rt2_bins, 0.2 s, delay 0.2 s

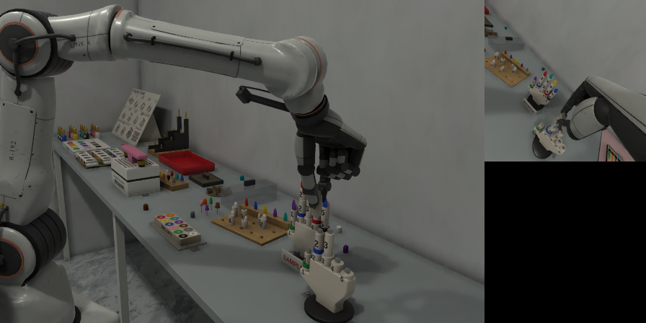R 421 -424 230, 4 0 -100, 99 -15 4, 2, tips 21 51 176, 23 84 178, 10 64 89, -14 61 80, -31 59 72. Base. Camera -328 -705 508, 82 50 -26, 53 -85 2

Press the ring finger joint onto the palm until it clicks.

0 123 115 116 129 127 127 255 128 128 128 128 128 128 128 128 128 128 128 128 128 128 128 128 128 128
